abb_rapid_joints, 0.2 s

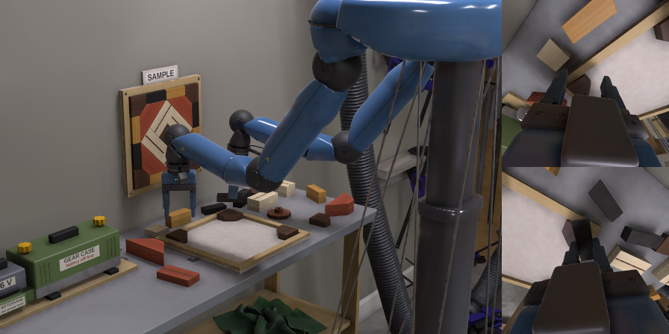R joints -24 28 77 2 -99 -15, 579 10 84, 9 8 -99, 63 -78 0, 28. L joints 0 29 75 0 -104 -48, 604 212 73, -1 0 -100, -75 -67 1, 64. Torso joints 752. Base. Camera -868 1646 852, 61 -73 -30, -76 -64 0
T_ROB_R: MoveAbsJ [-23.6,28.5,77.4,2.0,-99.0,-14.9], vmax, fine, tool0;
T_ROB_R: g_MoveTo 28.5;
T_ROB_L: MoveAbsJ [-0.4,29.0,74.9,0.0,-104.3,-47.8], vmax, fine, tool0;
T_ROB_L: g_MoveTo 64.5;
Set_torso [751.7];
Set_base [0.0,0.0,0.0];

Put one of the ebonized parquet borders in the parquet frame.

T_ROB_R: MoveAbsJ [-25.5,25.0,82.9,0.7,-100.9,-4.8], vmax, fine, tool0;
T_ROB_R: g_MoveTo 0.2;
Set_base [0.1,0.1,0.0];
